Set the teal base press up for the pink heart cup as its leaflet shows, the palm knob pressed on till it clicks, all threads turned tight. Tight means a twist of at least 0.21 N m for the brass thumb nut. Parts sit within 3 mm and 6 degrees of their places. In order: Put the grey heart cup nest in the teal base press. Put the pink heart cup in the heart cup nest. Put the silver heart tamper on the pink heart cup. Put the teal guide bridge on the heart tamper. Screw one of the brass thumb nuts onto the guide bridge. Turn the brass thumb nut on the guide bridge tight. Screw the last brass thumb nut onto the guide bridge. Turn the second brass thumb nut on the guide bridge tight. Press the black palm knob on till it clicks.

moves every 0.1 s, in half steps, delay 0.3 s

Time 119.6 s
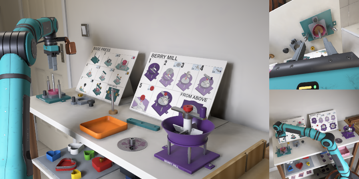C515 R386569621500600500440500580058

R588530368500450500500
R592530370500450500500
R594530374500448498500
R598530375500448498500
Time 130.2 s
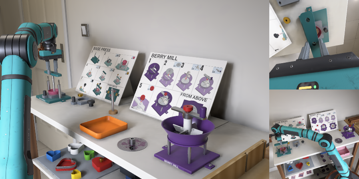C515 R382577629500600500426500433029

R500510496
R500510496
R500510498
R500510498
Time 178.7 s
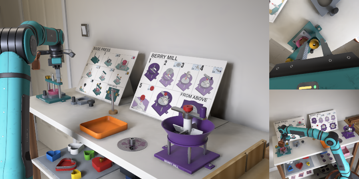C515 R393585617500600501531501405039

R500498496
hold
R500498496500502500461
hold
R500496498
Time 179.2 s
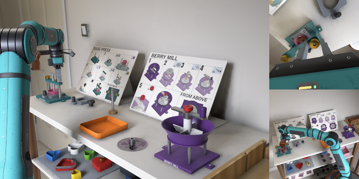C515 R393585617500600500540500408039

hold
R500496498500508500500
R500496498500546500500
R500496498500588500500
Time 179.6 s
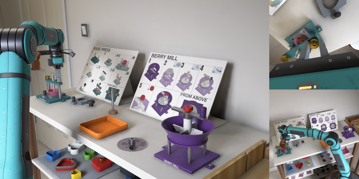C515 R393585617500600500539500408028

R500496498500622500500
R500496498500636500500
R500496498500642500500
R500496498498644500500
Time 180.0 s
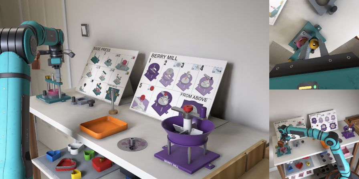C515 R393585617500600500511500401028

R500496498498644500500
R500496498500644500500
R500496498500644500500
R500496498500644500500
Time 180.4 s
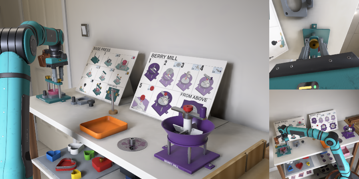C515 R393585617500600500436500423028

R500496498500644500500
R500496498500642500500
R500496498500642500500
R500496498500642500500
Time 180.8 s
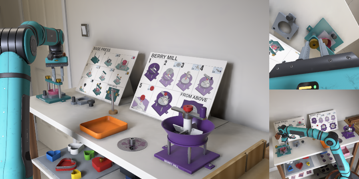C515 R393585617500600499400500495028

R500496498500644500500
R500496498500644500500
R500496498500644500500
R500496498500644500500
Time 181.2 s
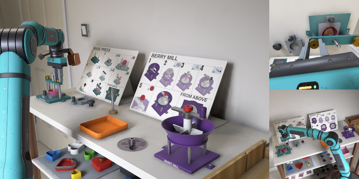C515 R393585617500600500428500569028

R500496498500642498500
R500496498500642498500
R500496498500642500500
R500496498500644500500
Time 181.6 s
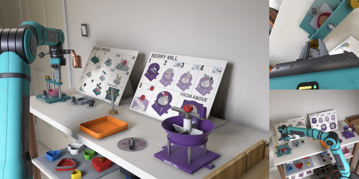C515 R393585617499600500501500600028

R500496498500638500500
R500496498500602500500
R500496498500554500511
R500496498500484500500
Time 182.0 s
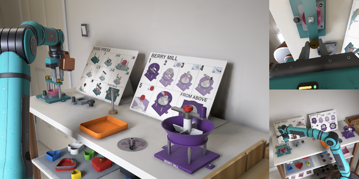C515 R393585617500600500573500568028

R500496498500422500500
R500498496500382500500
R500498496500364500500
R500498496500358500500
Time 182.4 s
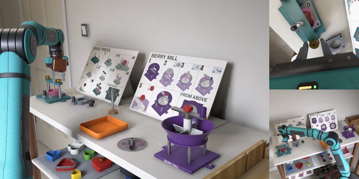C515 R393585617500600500587500548039

R500496498500356500500
R500496498502356500500
R500496496502356500500
R500496496502358500500
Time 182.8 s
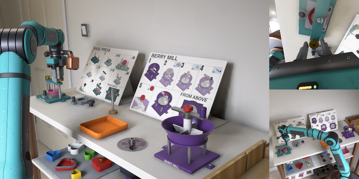C515 R393585617500600500530501595039

R498496496502358500500
R498498498500358500500
R500498498500356500500
R500498498500356500500
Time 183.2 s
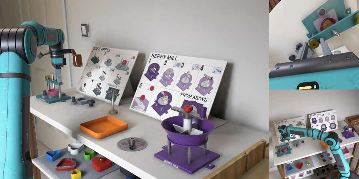C515 R393585617500600500451500587039

R500496496502356500500
R500496496502358500500
R500496496500358502500
R500496498500358500500
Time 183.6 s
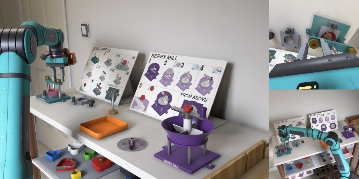C515 R393585617500600499403500524039

R500498498500356500500
R500496498500356500500
R500496496500358500500
R502496498500358500500
